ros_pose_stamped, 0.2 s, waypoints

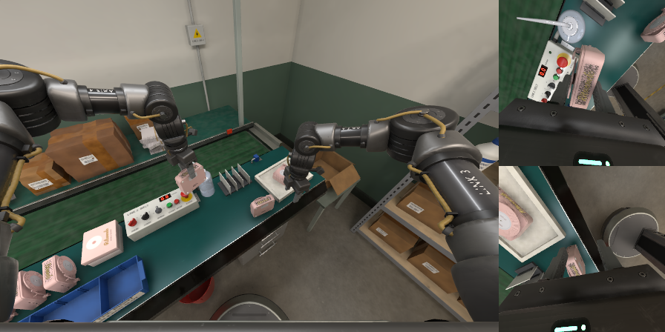R 538 -180 155, -1 0 -100, -94 -34 1, 56. L 562 236 265, 0 0 -100, -61 -79 0, 41. Base. Head 0 46. Camera 131 0 742, 70 0 -72, 0 -100 0
right_pose: {position: {x: 0.5379, y: -0.1798, z: 0.1551}, orientation: {x: 0.819, y: -0.573, z: -0.001, w: 0.004}}
right_gripper: {position: 0.0561}
left_pose: {position: {x: 0.5616, y: 0.2361, z: 0.2646}, orientation: {x: 0.947, y: -0.320, z: 0.000, w: 0.002}}
left_gripper: {position: 0.0411}
base: {forward: 0.0000, left: 0.0000, turn_left: 0.000}
head: {pan: -0.001, tilt: 0.800}

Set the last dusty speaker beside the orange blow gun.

right_pose: {position: {x: 0.5416, y: -0.1226, z: 0.1414}, orientation: {x: 0.834, y: -0.552, z: 0.001, w: -0.001}}
left_pose: {position: {x: 0.5612, y: 0.2356, z: 0.2655}, orientation: {x: 0.948, y: -0.318, z: 0.000, w: -0.001}}
left_gripper: {position: 0.0353}
head: {pan: -0.004, tilt: 0.799}
